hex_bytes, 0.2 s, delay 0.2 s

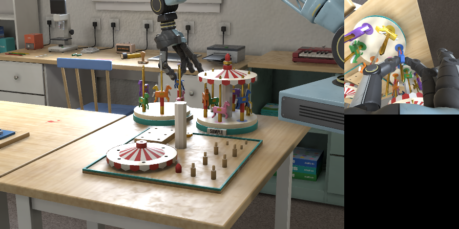R 10 407 2132, 15 99 -5, 83 -9 55, 5, tips 0 -14 175, 30 98 176, 0 14 178, -30 98 175. Base. Camera 575, 0 26 97, 100 1 0

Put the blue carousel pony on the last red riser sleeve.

8017FB827800800800F3D8007CC80D80080880D80084E81A800800800800800800
